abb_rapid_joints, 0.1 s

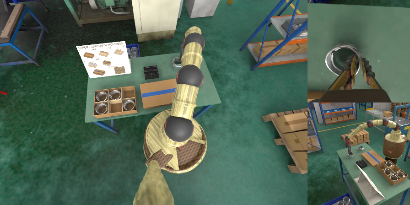R joints 52 66 17 44 0 54 -27, 522 -622 70, -1 1 -100, -43 -90 -1, 15. Torso joints 404. Base. Camera 25 144 1021, 30 -24 -92, -62 -78 0
MoveAbsJ [51.7,65.6,16.9,43.9,0.0,54.0,-26.6], vmax, fine, tool0;
g_MoveTo 15.3;
Set_torso [403.5];
Set_base [0.0,0.0,0.0];

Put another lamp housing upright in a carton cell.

MoveAbsJ [51.7,61.1,16.8,46.3,0.2,56.2,-26.6], vmax, fine, tool0;
g_MoveTo 0.4;
Set_base [0.0,-0.1,0.0];
